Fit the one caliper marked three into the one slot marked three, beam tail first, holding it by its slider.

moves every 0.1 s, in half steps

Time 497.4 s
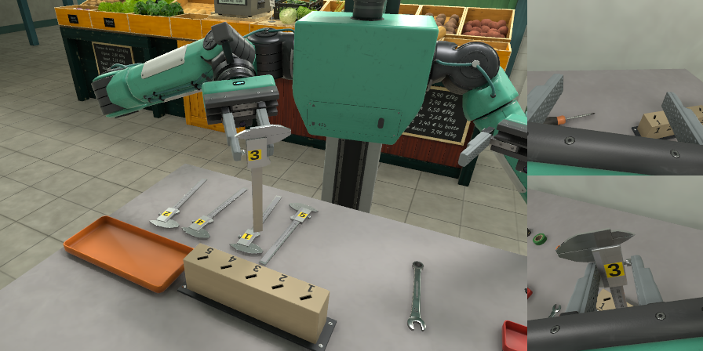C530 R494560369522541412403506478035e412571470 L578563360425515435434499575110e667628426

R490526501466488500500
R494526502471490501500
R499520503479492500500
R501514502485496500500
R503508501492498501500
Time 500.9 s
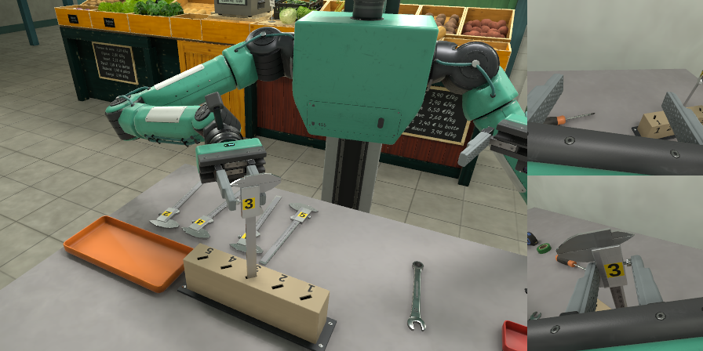C530 R491580368530518406405500470035e411591484 L578563360426515435434499575110e667628426

R501508502
R501510502
R501510502
R501510502
R501508502
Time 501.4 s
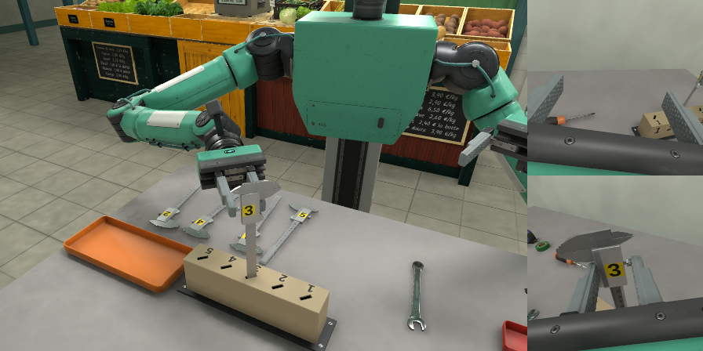C530 R491583368530519406405501470035e412593485 L578563360426515435434499575110e667628426

R501508504
R503510503
R503510503
R501510502
R501508502e507518502
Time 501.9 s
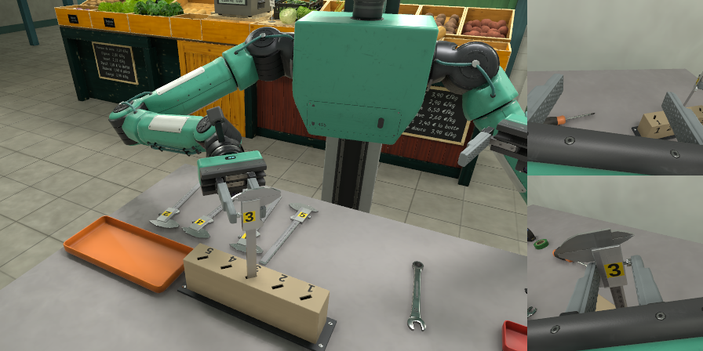C530 R491586368529519406405500470035e412595486 L578563360426515435434499575110e667628426

R501508502e511524501
R501508502e509522501
R501506502499500498500e511520501
R501504504e509520503
R501502504e509518501
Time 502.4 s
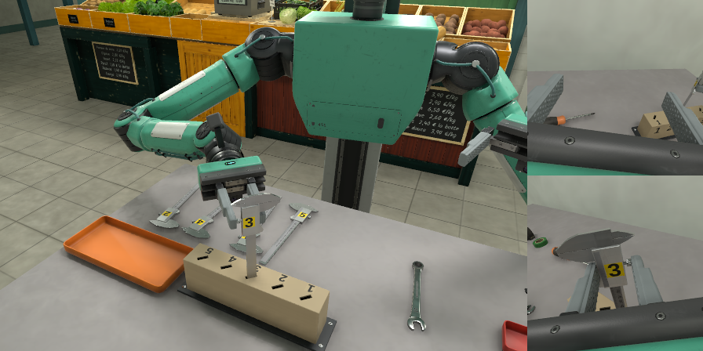C530 R491588368530518406405501470035e414600487 L578563360426515435434499575110e667628426

Re508516499
R501498502e499496498
hold
hold
hold
hold
